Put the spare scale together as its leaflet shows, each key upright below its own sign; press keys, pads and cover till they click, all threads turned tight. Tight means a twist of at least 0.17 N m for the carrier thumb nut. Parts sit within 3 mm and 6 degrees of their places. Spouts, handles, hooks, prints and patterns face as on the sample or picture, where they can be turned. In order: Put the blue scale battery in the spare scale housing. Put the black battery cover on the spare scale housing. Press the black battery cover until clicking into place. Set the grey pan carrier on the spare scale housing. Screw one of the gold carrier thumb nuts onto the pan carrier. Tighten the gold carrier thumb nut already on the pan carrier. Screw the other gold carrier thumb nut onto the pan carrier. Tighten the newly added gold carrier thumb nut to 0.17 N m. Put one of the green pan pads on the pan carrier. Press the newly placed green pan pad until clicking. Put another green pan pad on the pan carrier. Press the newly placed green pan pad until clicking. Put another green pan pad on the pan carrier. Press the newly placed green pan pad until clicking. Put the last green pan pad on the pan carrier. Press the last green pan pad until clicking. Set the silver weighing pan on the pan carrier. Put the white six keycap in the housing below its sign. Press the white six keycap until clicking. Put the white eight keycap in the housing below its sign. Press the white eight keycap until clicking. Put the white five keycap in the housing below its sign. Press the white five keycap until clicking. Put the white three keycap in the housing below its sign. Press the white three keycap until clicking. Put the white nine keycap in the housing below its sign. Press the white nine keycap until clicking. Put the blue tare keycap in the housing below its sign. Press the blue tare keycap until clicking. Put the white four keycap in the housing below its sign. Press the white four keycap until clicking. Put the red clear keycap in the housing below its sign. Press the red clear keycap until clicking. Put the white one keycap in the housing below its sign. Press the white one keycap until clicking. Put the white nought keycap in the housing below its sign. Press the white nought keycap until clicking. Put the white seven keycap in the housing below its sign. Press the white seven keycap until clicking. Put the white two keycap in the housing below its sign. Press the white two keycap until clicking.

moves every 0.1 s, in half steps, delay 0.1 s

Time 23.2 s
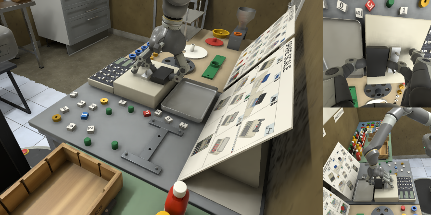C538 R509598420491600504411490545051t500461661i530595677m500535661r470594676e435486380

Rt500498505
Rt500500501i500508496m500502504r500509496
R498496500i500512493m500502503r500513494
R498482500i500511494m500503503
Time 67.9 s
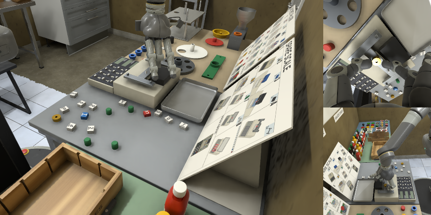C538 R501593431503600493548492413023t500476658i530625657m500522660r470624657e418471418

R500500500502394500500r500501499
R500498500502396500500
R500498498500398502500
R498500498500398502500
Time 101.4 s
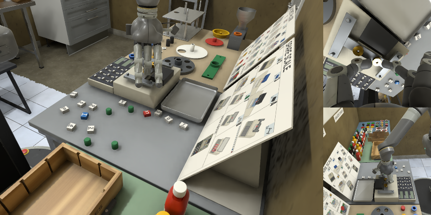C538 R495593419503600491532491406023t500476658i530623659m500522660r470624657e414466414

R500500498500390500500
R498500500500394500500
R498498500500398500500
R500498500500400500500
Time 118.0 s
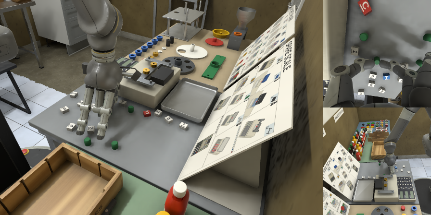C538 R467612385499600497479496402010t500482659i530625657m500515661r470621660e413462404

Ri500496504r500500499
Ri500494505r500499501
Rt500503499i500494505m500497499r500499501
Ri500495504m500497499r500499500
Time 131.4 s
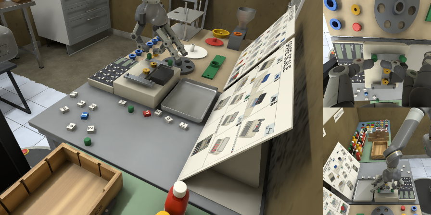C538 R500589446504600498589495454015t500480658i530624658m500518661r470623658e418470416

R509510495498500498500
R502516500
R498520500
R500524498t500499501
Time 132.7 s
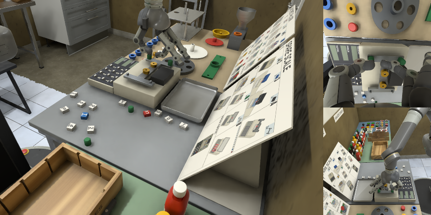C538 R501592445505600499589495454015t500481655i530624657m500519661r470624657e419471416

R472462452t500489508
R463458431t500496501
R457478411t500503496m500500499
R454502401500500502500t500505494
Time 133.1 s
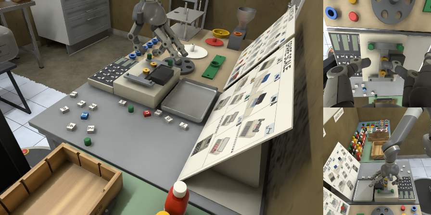C538 R495584433505600498589494454027t500471663i530624657m500521661r470624657e411462408

R453520398t500505496
R453528398
R453530398
R453528396500500502500
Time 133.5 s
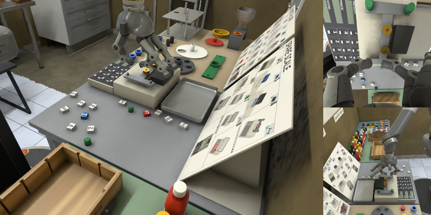C538 R485589411505600498589495455021t500476658i530624657m500521660r470624657e406457399

R453530398
R455530399
R453530398
R453528398
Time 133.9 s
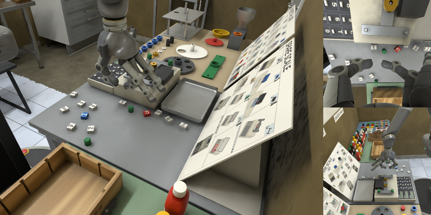C538 R475596388504600498589496455021t500477658i530624657m500521660r470624657e403455390

R453528398
R454530401500500502500
R456528405
R462524414
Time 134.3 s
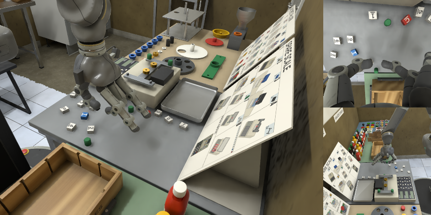C538 R464602365503600498589496455021t500477658i530624657m500521660r470624657e403455379

R471518436
R479514458
R491506480
R497502495
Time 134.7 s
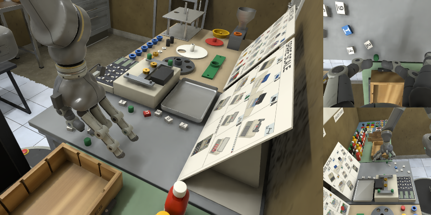C538 R459606353503600498589496455021t500477658i530624657m500521660r470624657e403456374

R500500500500500500500
hold
hold
R502508502
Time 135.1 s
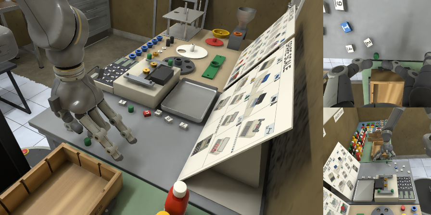C538 R459606352503600498589496455021t500477658i530624657m500521660r470624657e403456374

R504516503
R504520501
R502520500
R498518500
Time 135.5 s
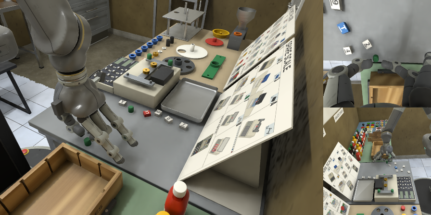C538 R459610353503600498589497455021t500477658i530624657m500521660r470624657e406458373

R500514500t500503499m500496500
R500508500t500504499m500495500
R500504500t500504500
Rt500504500m500495500
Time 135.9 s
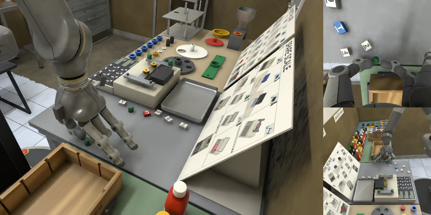C538 R459612353503600498589496455014t500479658i530624657m500517660r470624657e408460372

Rt500503500m500495500
Rt500504500m500495500
Rt500500499m500499499
Rt500501499i500496504m500497498r500497503
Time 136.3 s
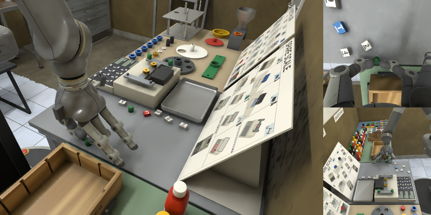C538 R459612353503600498589496455010t500481659i530624657m500515661r470624657e407459372

Ri500493506r500495504
Rt500503499i500493506m500496499r500494505
Rr500493506
R500498502i500496503r500494505
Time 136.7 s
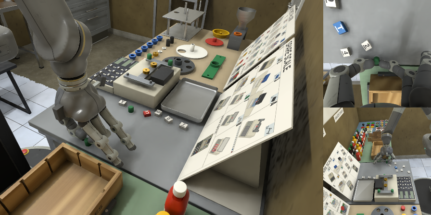C538 R459612353503600498589496455010t500481658i530618663m500515661r470619662e408459372

R505484507i500496503m500496498r500493505
R514470515
R532460536i500497502r500496503
R551456558
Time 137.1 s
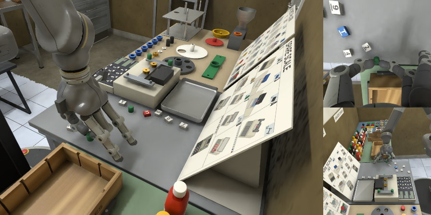C538 R463606357504600498589496455010t500481658i530614666m500515661r470612667e405457376

R566458574
R573460582i500498501
R574462586
R574462586500502500500
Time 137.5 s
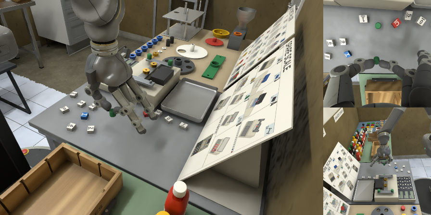C538 R478597375503600498589496455010t500481658i530611667m500515661r470611668e407458385

R574464586e523514545
R574464586
R566470585
R558478577
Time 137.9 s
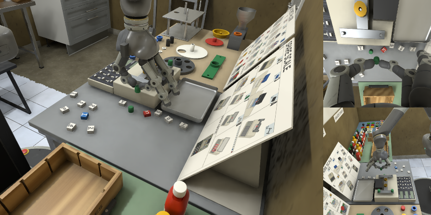C538 R494590394503600498588497454010t500481658i530611667m500515661r470611668e413461394

R541488558
R525496541
R511500520
R503500505
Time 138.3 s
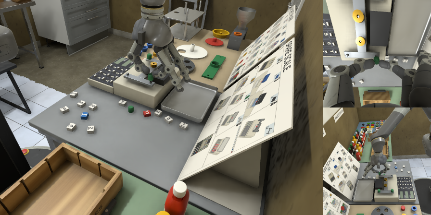C538 R500588404503600498589496454010t500481658i530611667m500515661r470611668e416464399

hold
hold
R500502500
R500506502
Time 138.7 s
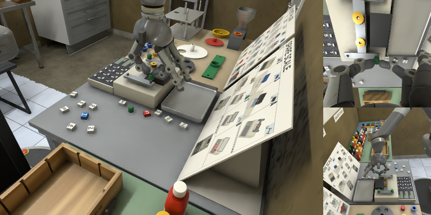C538 R500588404503600498589496454010t500481658i530611667m500515661r470611668e416464398

R500510502
R500512500t500502499m500497498
R500510500t500501500m500499500
Rt500499500m500501500
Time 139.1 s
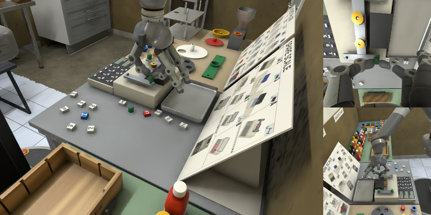C538 R500591404503600498589496454010t500481659i530611667m500515661r470611668e417465399

R500502500t500498500m500503500
Rt500497500
Rt500499500i500504497m500503500r500505497
Ri500509494r500509493
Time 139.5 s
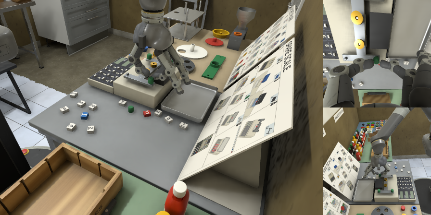C538 R500591404503600498589496454015t500479659i530611667m500517661r470612667e417465399

R498498498t500501499i500511492r500510492
R500494498i500509493m500500499r500505496
R502488498r500504497
R509490495498500498500i500504497r500505496
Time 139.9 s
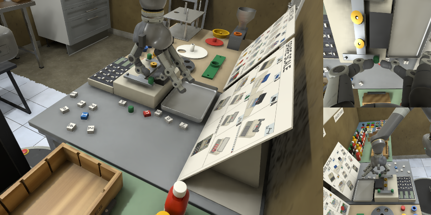C538 R500590404503600498589496454015t500480658i530621660m500518660r470619662e417465398

R516494491r500505496
R516500489r500505496
R514506490
R507512495
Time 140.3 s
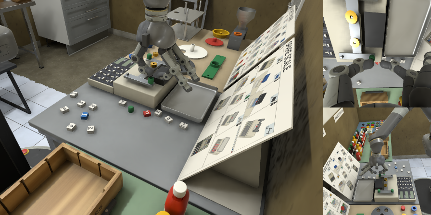C538 R504589402504600497589495454015t500480658i530624657m500518660r470623658e418466398

R502518498500500498500
R500520500
R500522500
R500528498t500499502
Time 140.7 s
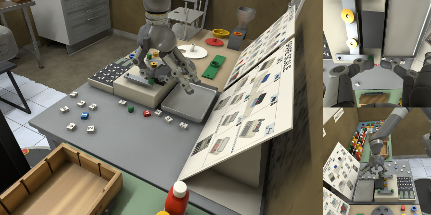C538 R504592402505600498589495454013t500482655i530625657m500518660r470624657e419467398

R502530498t500498504
Rt500497506
Rt500496507
Rt500495508
Rt500495509
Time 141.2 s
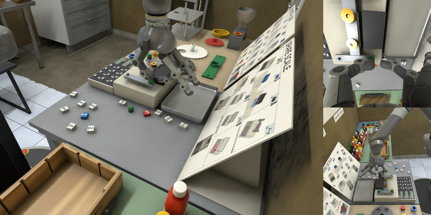C538 R504592402504600498589495454012t500483653i530625657m500518660r470624657e420468398

R501522496t500490510m500503500
R493502495t500489510
R480486488t500488510
R452506473502502498500t500488508
R432534460505504497500t500491505m500501500
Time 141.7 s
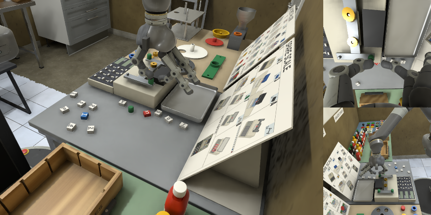C538 R501590400505600498588495454020t500477660i530625657m500520660r470625657e416464396

R427560453506506499500t500496501
R436560458509504497500t500504496
R454552472507502497500t500506495
R476538486t500505496
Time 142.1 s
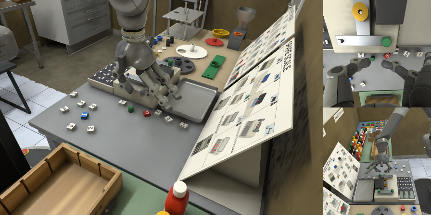C538 R487602391507600503587496451025t500473661i530625657m500521660r470625657e414462389

R490522496
R498506500500502502500
Rt500501499
R500500498
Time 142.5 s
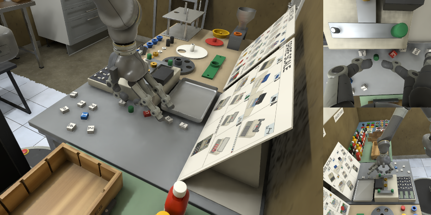C538 R485606390506600504586496450022t500476659i530625657m500521660r470625657e415463389

hold
hold
R500506500
R502516502
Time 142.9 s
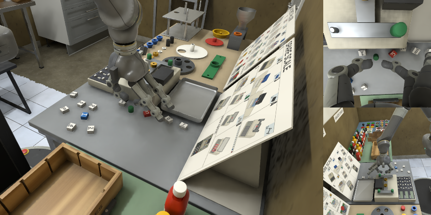C538 R485606390506600504586496450021t500477658i530625657m500521660r470625657e415463389

R502522502
R500520500
R500516500
R500514500t500504500m500496500
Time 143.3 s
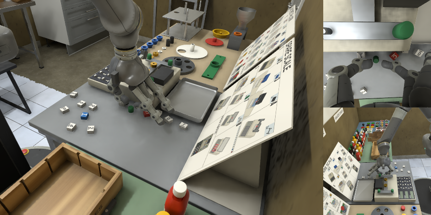C538 R485611390506600504586497450021t500477658i530625657m500521660r470625657e418466389

R500510500m500495500
Rt500504500m500495500
Rt500504500m500495500
Rm500495500
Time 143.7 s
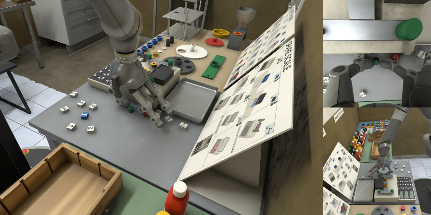C538 R485612390506600504586496450013t500481658i530625657m500516660r470625657e419466389

Rt500504500m500495500
Rt500500499i500499501m500498499
Ri500495505m500497497r500496503
Rt500500498i500493506m500497497r500494505
